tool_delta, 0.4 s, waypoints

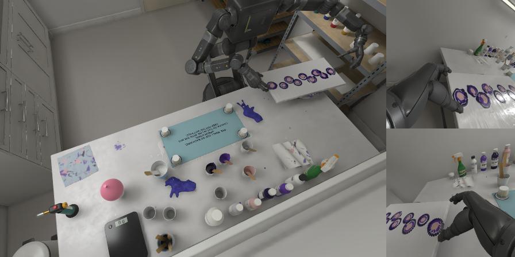R 443 926 808, 80 57 15, 20 -1 -98, 94, tips 15 -8 124, 24 101 126, 7 101 126, -10 40 66, -22 39 60. L 1004 925 982, -75 57 -33, -40 2 92, 94, tips 15 8 124, 24 -101 125, 6 -101 126, -10 -40 66, -22 -39 60. Base. Camera 1097, 0 89 46, 100 0 0

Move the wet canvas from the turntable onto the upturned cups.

R495495511499500501499t500500500i500500500m500500500r500500499l501500500 L476501489500500500501t500500501i500500500m500500500r500500499l500500500 B500500500
